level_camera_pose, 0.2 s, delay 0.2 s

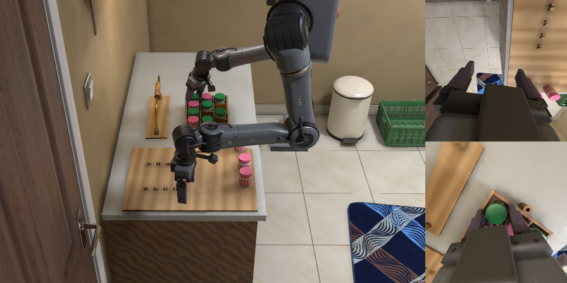R -73 1331 2009, -22 95 21, 69 0 72, 56. L -79 1243 1328, 0 100 0, 21 0 98, 94. Base. Camera 2253, 0 62 79, 100 -1 0
R482833752478595521569500572056 L480811582500600500521500598094 B500500500

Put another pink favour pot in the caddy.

R486821746480596519567499574059
